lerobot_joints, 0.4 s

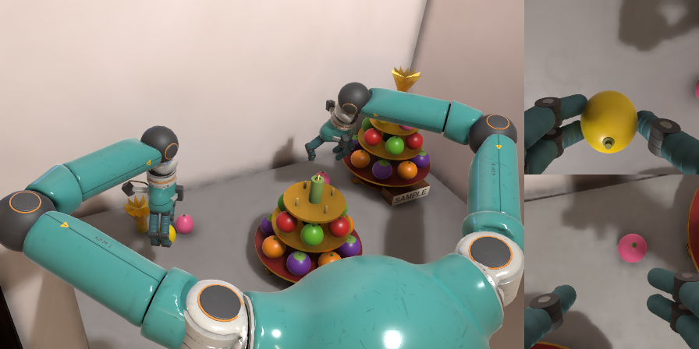R joints 119 64 -83 90 -95 74 -38, 648 -184 161, 38 2 -92, 4 -100 0, 55, tips 0 -37 146, 12 36 147, -12 36 147. L joints 117 83 -83 113 -77 85 33, 475 255 135, 0 0 -100, 93 -37 0, 35, tips 0 26 145, 12 -26 146, -12 -26 146. Torso joints 388. Base. Camera -392 331 967, 75 -25 -61, -27 -96 6
{"right_j1.pos": 118.9, "right_j2.pos": 64.2, "right_j3.pos": -82.7, "right_j4.pos": 90.4, "right_j5.pos": -95.1, "right_j6.pos": 73.6, "right_j7.pos": -37.6, "right_grip.pos": 44, "right_thumb_x.pos": 0.0, "right_thumb_y.pos": -36.6, "right_thumb_z.pos": 145.7, "right_index_x.pos": 11.5, "right_index_y.pos": 35.7, "right_index_z.pos": 146.7, "right_middle_x.pos": -11.5, "right_middle_y.pos": 35.6, "right_middle_z.pos": 146.9, "left_j1.pos": 117.0, "left_j2.pos": 82.8, "left_j3.pos": -83.4, "left_j4.pos": 112.6, "left_j5.pos": -77.2, "left_j6.pos": 84.7, "left_j7.pos": 33.0, "left_grip.pos": 27, "left_thumb_x.pos": 0.0, "left_thumb_y.pos": 25.6, "left_thumb_z.pos": 144.6, "left_index_x.pos": 11.5, "left_index_y.pos": -26.1, "left_index_z.pos": 145.9, "left_middle_x.pos": -11.5, "left_middle_y.pos": -26.0, "left_middle_z.pos": 146.1, "t1.pos": 387.6, "forward.pos": 0.0, "left.pos": 0.0, "turn_left.pos": 0.0}

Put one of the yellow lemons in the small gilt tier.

{"right_j1.pos": 113.2, "right_j2.pos": 59.1, "right_j3.pos": -84.5, "right_j4.pos": 77.7, "right_j5.pos": -97.8, "right_j6.pos": 67.2, "right_j7.pos": -41.2, "right_grip.pos": 44, "right_thumb_x.pos": 0.0, "right_thumb_y.pos": -37.1, "right_thumb_z.pos": 145.9, "right_index_x.pos": 11.5, "right_index_y.pos": 36.0, "right_index_z.pos": 146.8, "right_middle_x.pos": -11.5, "right_middle_y.pos": 35.4, "right_middle_z.pos": 147.3, "left_j1.pos": 126.0, "left_j2.pos": 72.2, "left_j3.pos": -82.7, "left_j4.pos": 111.9, "left_j5.pos": -71.7, "left_j6.pos": 88.2, "left_j7.pos": 44.8, "left_grip.pos": 15, "left_thumb_x.pos": 0.0, "left_thumb_y.pos": 8.6, "left_thumb_z.pos": 138.6, "left_index_x.pos": 11.5, "left_index_y.pos": -12.1, "left_index_z.pos": 141.9, "left_middle_x.pos": -11.5, "left_middle_y.pos": -12.0, "left_middle_z.pos": 142.0, "t1.pos": 385.6, "forward.pos": 0.0, "left.pos": 0.0, "turn_left.pos": 0.0}
